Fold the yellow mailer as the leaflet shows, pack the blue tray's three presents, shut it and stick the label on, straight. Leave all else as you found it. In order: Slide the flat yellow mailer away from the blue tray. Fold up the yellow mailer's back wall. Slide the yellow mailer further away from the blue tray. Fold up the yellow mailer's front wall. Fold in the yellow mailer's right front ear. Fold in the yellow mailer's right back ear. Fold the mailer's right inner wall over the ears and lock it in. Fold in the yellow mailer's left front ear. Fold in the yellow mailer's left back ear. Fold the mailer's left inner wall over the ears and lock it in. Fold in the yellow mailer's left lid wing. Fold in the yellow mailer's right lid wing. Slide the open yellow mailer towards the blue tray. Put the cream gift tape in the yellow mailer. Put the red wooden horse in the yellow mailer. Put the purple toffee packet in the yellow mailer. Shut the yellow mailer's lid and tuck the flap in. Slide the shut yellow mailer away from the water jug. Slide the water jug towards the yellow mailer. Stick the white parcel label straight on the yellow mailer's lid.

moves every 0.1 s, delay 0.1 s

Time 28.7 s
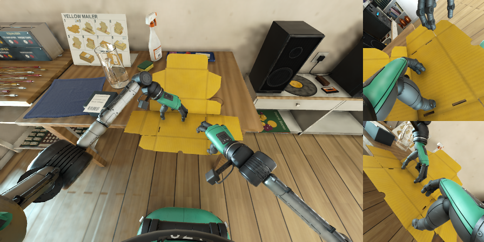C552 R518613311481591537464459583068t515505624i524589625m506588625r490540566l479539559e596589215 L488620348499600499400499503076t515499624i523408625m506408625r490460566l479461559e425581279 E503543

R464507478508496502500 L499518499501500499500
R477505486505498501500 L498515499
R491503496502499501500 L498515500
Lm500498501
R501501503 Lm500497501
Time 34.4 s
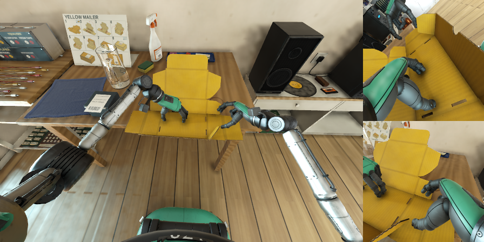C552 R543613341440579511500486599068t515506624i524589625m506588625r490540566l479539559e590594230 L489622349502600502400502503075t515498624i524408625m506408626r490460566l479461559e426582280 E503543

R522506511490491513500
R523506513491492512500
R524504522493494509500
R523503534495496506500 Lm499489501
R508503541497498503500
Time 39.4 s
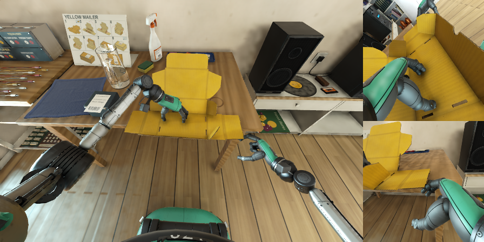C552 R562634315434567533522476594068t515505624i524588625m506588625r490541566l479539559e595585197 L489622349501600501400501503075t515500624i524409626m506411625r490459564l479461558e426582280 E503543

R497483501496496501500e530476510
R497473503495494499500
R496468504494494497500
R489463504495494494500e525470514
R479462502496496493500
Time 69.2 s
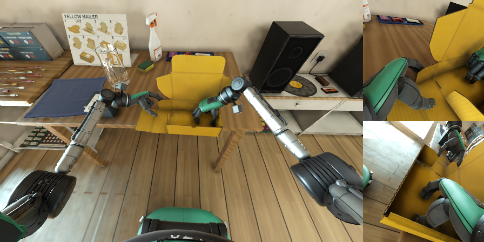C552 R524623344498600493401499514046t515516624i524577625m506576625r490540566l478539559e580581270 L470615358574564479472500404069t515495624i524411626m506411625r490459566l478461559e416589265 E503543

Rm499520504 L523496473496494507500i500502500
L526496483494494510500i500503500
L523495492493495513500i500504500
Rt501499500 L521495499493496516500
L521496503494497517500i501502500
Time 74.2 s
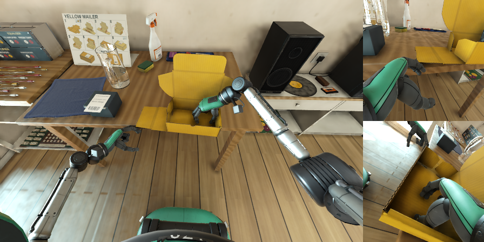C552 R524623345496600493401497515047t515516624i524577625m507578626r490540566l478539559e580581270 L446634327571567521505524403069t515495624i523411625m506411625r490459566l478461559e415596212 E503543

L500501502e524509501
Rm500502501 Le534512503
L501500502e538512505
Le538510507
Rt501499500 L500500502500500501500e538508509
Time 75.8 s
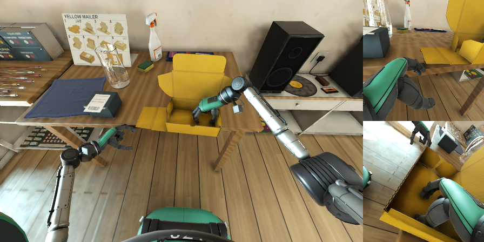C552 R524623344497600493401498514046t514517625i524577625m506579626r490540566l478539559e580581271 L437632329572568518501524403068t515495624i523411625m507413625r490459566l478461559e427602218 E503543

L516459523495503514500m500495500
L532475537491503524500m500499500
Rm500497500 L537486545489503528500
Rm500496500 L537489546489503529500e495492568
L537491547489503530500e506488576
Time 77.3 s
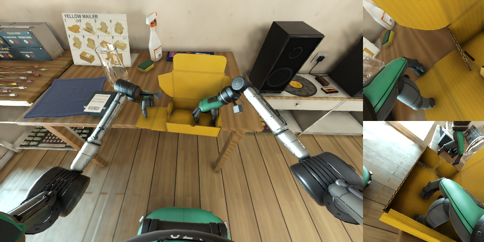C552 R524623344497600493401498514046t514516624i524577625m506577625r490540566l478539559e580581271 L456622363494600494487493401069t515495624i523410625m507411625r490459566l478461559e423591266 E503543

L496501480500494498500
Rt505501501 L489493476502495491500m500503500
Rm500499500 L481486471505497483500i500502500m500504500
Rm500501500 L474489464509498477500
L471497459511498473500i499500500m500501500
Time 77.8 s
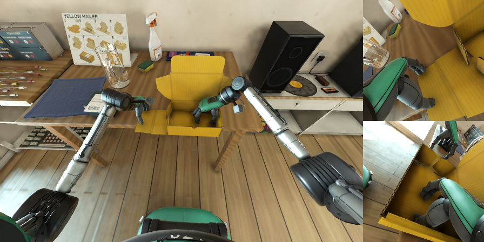C552 R524623344497600493401498514044t516517624i524577625m506574625r490540566l478539559e580581270 L451619351506600499496499400068t515495624i524412625m507411625r490459566l478461559e417595252 E503543

Rt503500500m500502500 L470502456512497472500m500499500
Rm500502501 L471504457512497472500i500499500e494494421
Rt502500500m500503501 L472511460511498472500e501489431
L475520466509498473500e505489448
Rm500504501 L483539481506499477500e510497476
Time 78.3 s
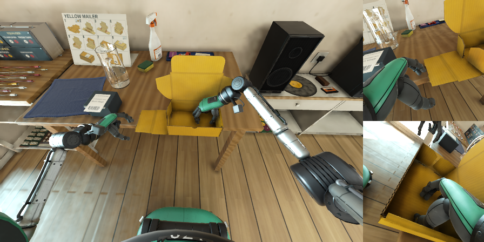C552 R525623344498600493401499514044t516517624i524577625m506575625r490540566l478539559e580581271 L439619330551584519504520402068t515495624i524412625m507411625r490459566l478461559e410594214 E503543

L492550494503501483500e514507500
Rt502499501m500504502 L498535502501502491500
Rm500505502 L500514502
hold
Rt501499501m500506502
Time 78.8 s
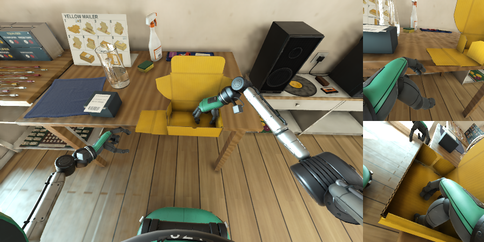C552 R525623344498600493401499514044t516517624i524577625m506575625r490540566l478539559e580581270 L435634325570567523508525403069t515495624i524412625m507411625r490459566l478461559e414595209 E503543

L503500501
R501513499t501498501m500506502 L512500500
R501514499498500500500m500507502 L522500500
L528501500500501500500
R501514498 L526496502499502500500
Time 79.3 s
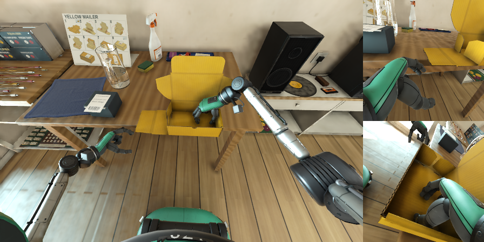C552 R525623344498600493401499514044t516517625i524577625m506575625r490540566l478539559e580581271 L439634325570567523508524403069t515495624i524412625m507411625r490459566l478461559e415595209 E503543

Rt500498500m501508502 L516477504498506502500
Rt500497500 L507459509497512504500
L504455516497517506500
Rm501509502 L505460521497520508500
L509465522499520509500
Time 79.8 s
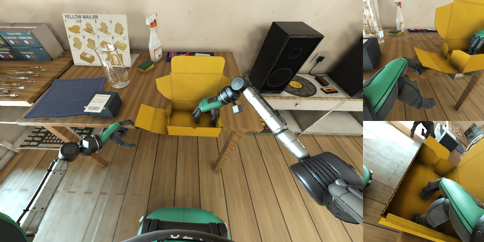C552 R525623344498600493401499514044t516517624i524577625m506575625r490540566l478539559e580581271 L447621327569572510492521403068t515495624i524412625m507411625r490459566l478461559e408594216 E503543

Rt499497500 L513468520500520510500
Rm500510502 L517471517502520510500
L520473514504520511500
Rm500511503 L523477511505519510500
Rt499497501 L526479508506519510500i500499500
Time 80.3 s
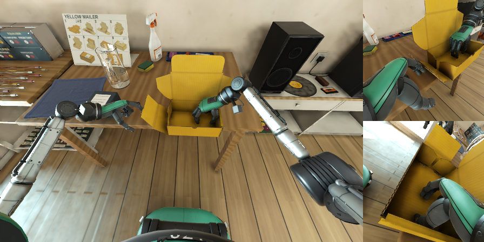C552 R525623344498600493401499515045t516517624i524577625m506575624r490540566l478539559e580581271 L453604335555583489455518412068t515495624i524412625m507411625r490459566l478461559e398588240 E503543

L529483507508518509500
Rm501512503 L532487506510518508500
Rt498497501m501512503 L533492505511518506500
L532495505511519505500i501498500
Rt498496501 L530499505511519504500
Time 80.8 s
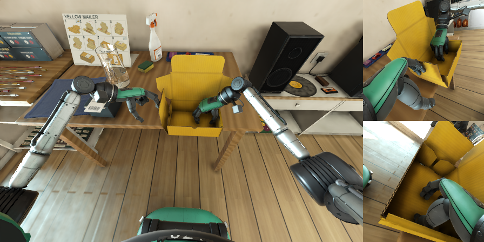C552 R525623344498600493401499515045t516517624i524577625m506576625r490540566l478539559e580581271 L467596338537592488427520435068t515495624i523412625m507411625r490459566l478461559e401584257 E503543

Rm501512503 L528502506511519503500
L525508507511519502500
Rt498496500 L523513507511519501500
L520519507510520500500
L518522507509520499500i501496500
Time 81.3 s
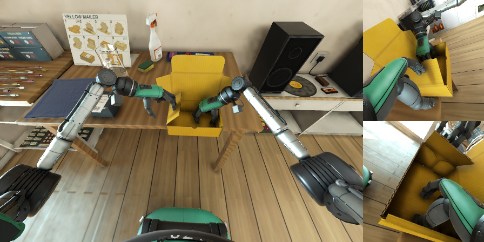C552 R525623344498600493401499515046t516517625i524577625m506578625r490540566l478539559e580581271 L481598340528596496409526468068t515495624i524413625m507411625r490459566l478461559e409584267 E503543

L514525508508520498500
Rt497497500m501509503 L509525508507518497500i500499500
R502514498498500499500t498500500m500504502 L505517506505512498500i499501500
Rt499506500i500497500m500498500r500500499l501500499 Li499502500
Rt500510499i500495500m500495500r500500497l501500497 L500502502
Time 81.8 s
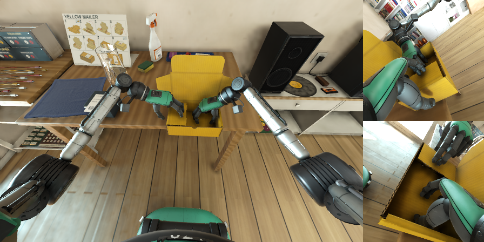C552 R524623344497600493401498515048t516516624i524577625m506580625r490540566l478539559e580581271 L487609343531595499405531502069t515495624i524410625m507411625r490459566l478461559e417584273 E503543

Rt500512498i499495499m500494499 Li500501500
Rt500510499i500498500r500500497
Rt500509499r500500497l501500498 Lm499500500
Rt500505500i500502501m500498501l500500498 L500502502501499500500t500497500i500502500m499502500
Rt500504500i500503500r500501497l500500498 L500504500512495500500t500494500i500505500m500505500
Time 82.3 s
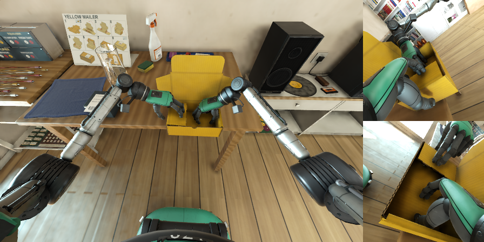C552 R525623344499600493401500515042t515518624i524572625m506578624r490540562l479540556e580581271 L487609343531595500405531503069t515495624i524411625m507411625r490459566l478461559e417584273 E503543

Rt500503500m500499501r500501499l500501499 L501506499523492500500
Rt500502500r500501500l500501500 L500505498520493500500t500495500i500505500m500505500
Ri500501500r500500502l500500502 L500502500t500495500i499500500m500505500
Rt500501500i500501500m500500501r500500502 L500502502502499500500i500499500m500505500
Rr500500502l501499502 Lt500496500m500505500
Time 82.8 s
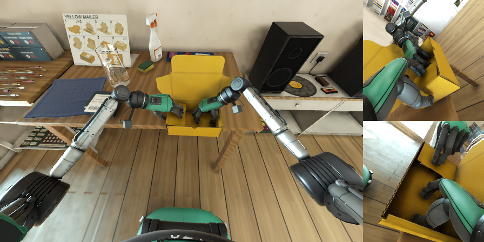C552 R525623344499600493401500515044t515517624i524575625m506577624r490541560l478540555e580581271 L487610343530592525405531502057t515488624i524415625m506417625r490459566l478461559e412589263 E503543

Rr500500502 L502503502500500501500t500496500m500499500
Rt500503500m500500501 L503503501500500502500m500499500
Rt500504500i500499500m500499501 L504504501500500503500t499497500m500499500
Rt500505500r500500499l500500499 L504504501500500503500t499497500
Rr500501498l500501499 L504504501500500504500t500501500
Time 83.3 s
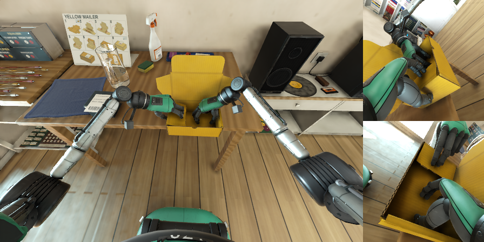C552 R524623344499600493401500515045t515516624i524576625m506577624r490541563l479539557e580581271 L488611343528592526404529502052t515483624i524414625m506418625r490459566l478461559e413589263 E503543

Rl500501498 L503505501499500505500t501494499i500504500m500504499r500500499l501499500
L502505502499500506500r500500498l501499499
Rt500504500 L501506502500500506500t501493499m500503500
Rm500500501 L501506501500500507500l500500498
Rl500500501 L501506501500500507500r499500499
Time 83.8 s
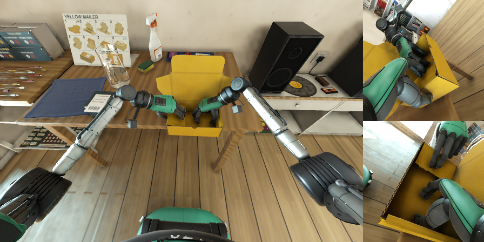C552 R524623344499600493401500515044t515516624i524575625m506577624r490541561l479540555e580581271 L488612344520594526402521502049t515482624i524416625m506419625r491459564l479461558e413588265 E503543

Rt500503500 L501505501499500507500t502494500i500503500m500503500
Rr500500501 L500505501499500507500t502494500
L499505501500501507500
L499505501500501507500t502494500i500503500m500503500
L498505501499500507500m500504500
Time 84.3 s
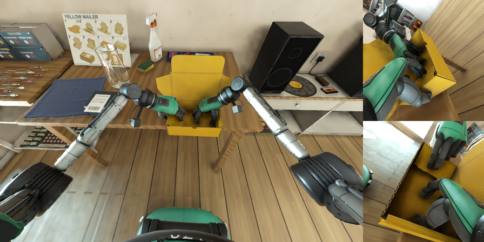C552 R524623344499600493401500515044t515516624i524575625m506577624r490541562l478540556e580581271 L487614343509596526400509502044t515479624i524418625m506421625r490459563l479461557e413586268 E503543

L498504501499500506500i500504500
L498503502500500505500t501495499i500504500m500505499
L497502502500500504500t500496499m500505499
L497501502500500503500i500504499m500505499
L498501502500500503500
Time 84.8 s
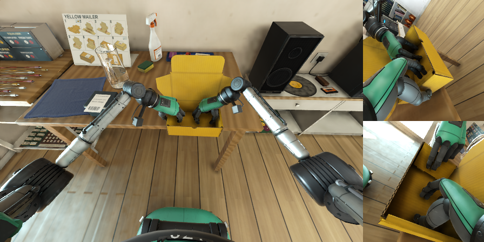C552 R524623344499600493401500515044t515517624i524575625m506577624r490541562l478540556e580581271 L486615343500597526400499502036t516474624i524421625m506424625r490459563l479461557e414585270 E503543

Lt500497500i500503500
L499500502
L499499501m500504500
Lt500498500i499504500
L500499502t499498499m500505499
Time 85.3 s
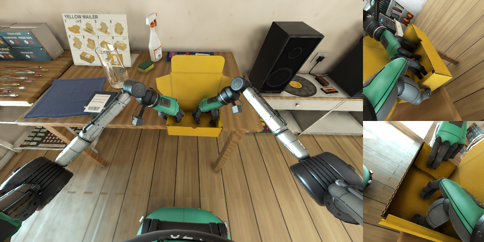C552 R524623344499600493401500515044t515517624i524575625m506577624r490541562l478540556e580581271 L485614343497596526400496502032t516471624i524423625m506425625r490459563l479461557e414584270 E503543

L500499502t500497499
L500498502i500503499m500505499
Lt500497500
Lt500496499i500503499r500500499
Lt500494499m500504499
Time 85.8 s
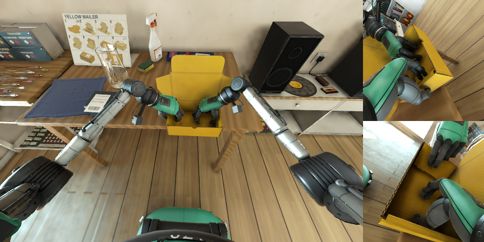C552 R524623344499600493401500515044t515516624i524575625m506577624r490541562l478540556e580581271 L485613343497596526400496502028t516470623i523426625m506428625r490459563l479461557e414584271 E503543

Lt500493498i500503500m500505499l500500499
Lt500492498i500504500m500506499r500499499
Lt500491498i500504500
Lt500490497i500505499m500506498r500500499l501499499
Lt501488497i500505499m500507498r500500499
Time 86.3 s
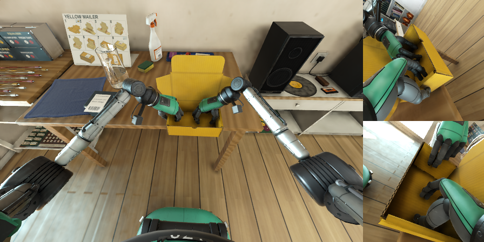C552 R524623344499600493401500515044t515516624i524575625m506577624r490541562l478540556e580581271 L485613343497596526400496502025t516468623i523428625m506430625r490459562l478461556e414584271 E503543

Lt501487496i500505499m500507498r500500498
Lt501486496l500500499
Rt500504500 Lt501485495i499505499m500507498
Lt501484494r500499499l500500499
Lt501483494i499505499m499507498
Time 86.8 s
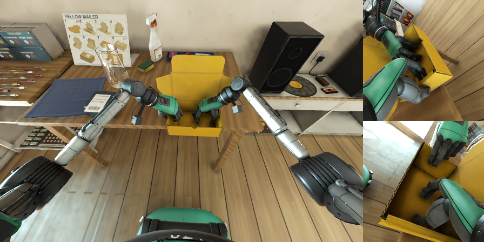C552 R525623344499600493401500515044t515516624i524575625m506576624r490541562l478540556e580581271 L485613343497596526400496502019t516466623i524432624m506433624r490459560l479460555e414584271 E503543

Lt501482494m499507498
Lt502481493i500505499
Lt502479492i500505499m500507497
Lt502478491i500506499m500508497r500500499
L503500501t502477491m500509497l500500499
Lt502476490i499507498
Lt503475489m500510496
Lt503474489r500500499l501499499
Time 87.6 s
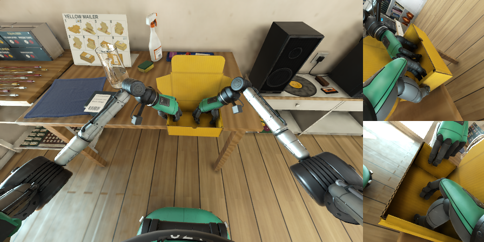C552 R525623344499600493401500515044t515516624i524575625m506576624r490541562l478540556e580581271 L485613343497596526400496502015t516465623i523435624m506436624r490458558l479459553e413584270 E503543

Lt503473488i499508498m499511495
Lt503472487m499512495
Lt503471487i499509498r500499499
Lt503470486
Lt504469485i499510497m500513494
hold
Lt504467483i499511496m499514494l500500499
hold
Lt504466482i499511496m499515493r500500499
Lt505465481i498512496
hold
L503500501
L503499501
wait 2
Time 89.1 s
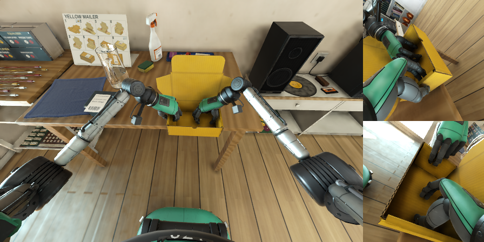C552 R525623344499600493401500515044t515516624i524575625m506576624r490541562l478540556e580581271 L485613343497596526400496502014t516464623i523435624m505436624r490458557l479459551e413584270 E503543

hold
hold
hold
L503498502
L503497502
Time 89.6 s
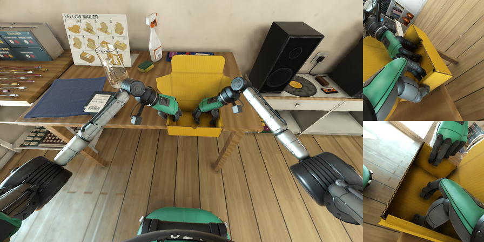C552 R525623344499600493401500515044t515516624i524575625m506576624r490541562l478540556e580581271 L485613343497596526400496502014t516464623i523435624m505436624r490458557l479459551e413584270 E503543

hold
hold
hold
hold
hold
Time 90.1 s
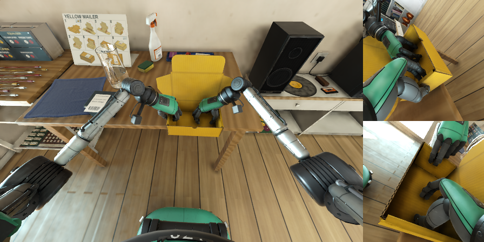C552 R525623344498600493401499515044t515516624i524575625m506576624r490541562l478540556e580581271 L485613343497597526400496502013t516464623i523435624m505436624r490458557l479459551e413584271 E503543

hold
L504497501
L504496501
hold
hold
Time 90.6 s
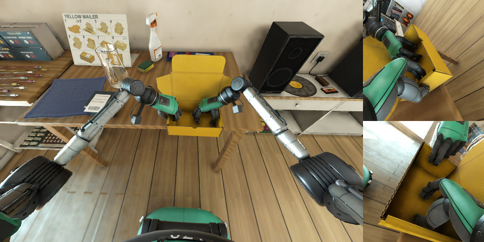C552 R525623344498600493401499515044t515516624i524575625m506576624r490541562l478540556e580581271 L485613343497597526400496502013t516464623i523435624m505436624r490458557l479459551e413584271 E503543

Lt503466481r499499499l500499499
hold
hold
L501497501500500496500
L499497502500500492500
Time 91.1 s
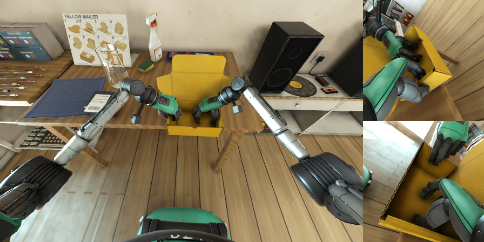C552 R525623344498600493401499515044t515516624i524574625m506576624r490541562l478540556e580581271 L485613343497597526400496502013t515464623i523435624m505436624r490457556l478458551e413584271 E503543

L499496502500500490500
L500495502500500490500
L500495501500500490500t504468483m500515493
L501495502500500490500
L502495502500500492500
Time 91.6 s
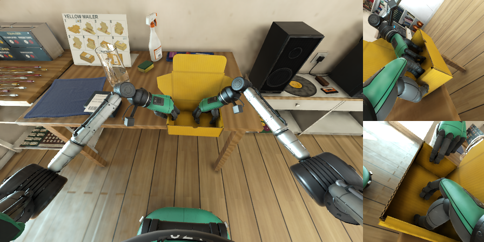C552 R524623344497600493401498515044t515516624i524574625m507576624r490541562l478540556e580581270 L483612343513596525401513502009t515460622i522436624m506436624r490457556l478458551e411586266 E503543

L503496502500500495500
L504496501500500497500t504470483i499511496m499517492
Rt500504500i500502501 Lt504470484i500510497
Lm500516493
Rl501499501 L504496502t504469483
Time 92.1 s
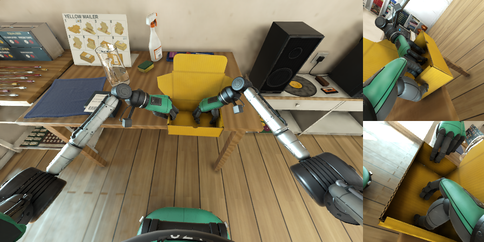C552 R524623344497600493401498515044t515516624i524574625m507575623r490541562l478540556e580581270 L484612343518595525402518502004t515459622i523440623m505439624r490457556l478458551e411587265 E503543

Rt500503500r500499501
Ri500503500
Rt500502500l500500501
Rm500502502r500500501
Rt500503500i500502501 L504497501500500500500
Rt500504500m500501502 L504498501500500503500
Rr499500499l500500499 L504500501501500507500
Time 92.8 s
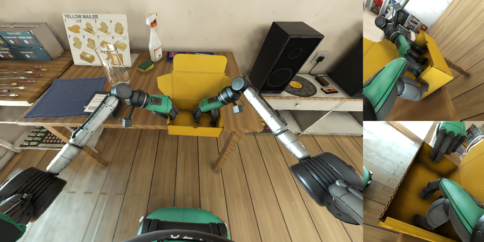C552 R524623344497600493401499514044t515516624i524574625m507575623r491541564l479539558e580581271 L484612343518595525402518502004t516458622i524440623m507440624r490457556l478458551e411586265 E503543

L504501502501500510500
Rt500503500 L504502501500500510500t504469482i498508497m498516491
Rm500501501 L504501501500500510500
Rt500502500l501500500 L503502501501500510500
Rr500500501l501500501
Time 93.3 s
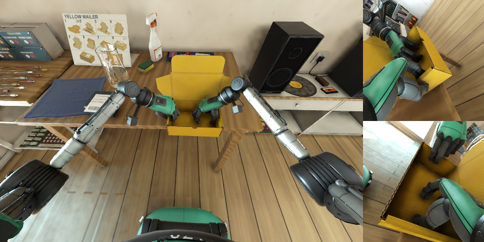C552 R525623344498600493401499515044t515517624i524575625m507576624r490540563l478539557e580581271 L483613343501597526400501502003t516459622i523440623m506440624r490457556l478458551e412585268 E503543

Rt500501501i500501500m500501501 L502502502500500503500
Rl500500501
Rr500500501
Lt503472485i499507498m499513494
L501505502t502477489i500504499m499510496
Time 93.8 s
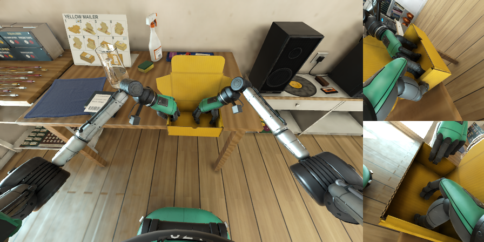C552 R525623344499600493401500515044t515517624i524576625m507576624r490540564l478539558e580581271 L483613344497596526400497502003t516459622i523440623m506440623r490457556l478458551e412584270 E503543

L501507502t501481492i500502500m500508497
L501510502t501484493i501500500m500507497
L501512502t501486495i500499500m500506498
L501514502t501488495m500505498
L501513502t501489496
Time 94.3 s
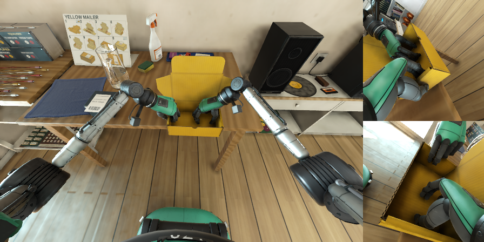C552 R525623344499600493401500515044t515517624i524576625m506576624r490540564l478539558e580581271 L483615344498596527400497502005t514459622i524438624m506439624r490457556l478458551e412584270 E503543

Ri500501500 L501511502t502490496
L501511501t502491497i500499500m499504499
L501513501
L501514501t503490497i500502500
Lt502491497m500504499
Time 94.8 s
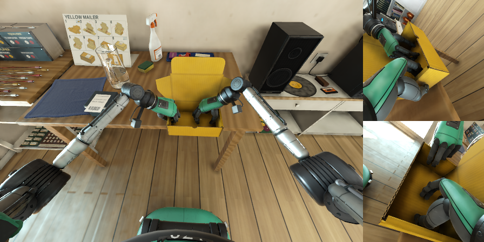C552 R525623344499600493401500515044t515517624i524576625m506576624r490540564l478539558e580581271 L484617344498596528400497502007t514460623i523438624m505440623r489456555l478458550e412585269 E503543

Lm501503499
L500513501
hold
hold
hold
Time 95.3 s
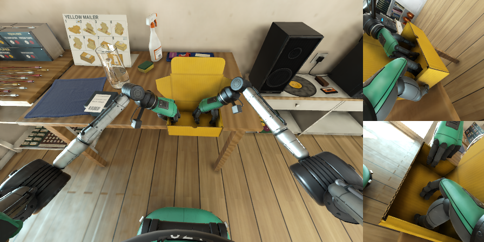C552 R525623345499600493401500515044t515517624i524577625m506576624r490540564l478539558e580581271 L484617344498596528400497502006t515461623i523440624m506440623r489456555l478458550e412585269 E503543

R501501499499500501500 L500506501498500500500
R500490500500500500500 L500501502499500500500
R498488508 L499500509500500500500
R496492516t500499500r500500502l500500501 L497500515m499504499
R495498518 L496500519i499502499
